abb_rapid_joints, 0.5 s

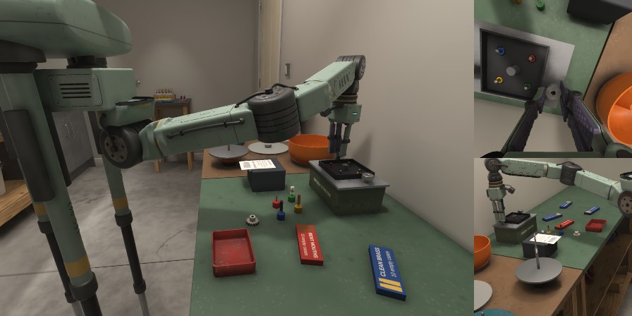R joints 27 102 -80 69 -82 103 -149, 830 92 135, 0 0 -100, -23 97 0, 25. Torso joints 616. Base. Camera 431 -610 382, 9 93 -35, 99 -10 -2
MoveAbsJ [26.6,101.6,-80.1,69.0,-82.4,103.4,-149.1], vmax, fine, tool0;
g_MoveTo 25.4;
Set_torso [616.3];
Set_base [0.0,0.0,0.0];

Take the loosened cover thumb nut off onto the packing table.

MoveAbsJ [28.5,105.5,-80.4,71.1,-78.3,103.7,-135.1], vmax, fine, tool0;
g_MoveTo 16.1;
Set_base [-0.1,0.0,0.0];
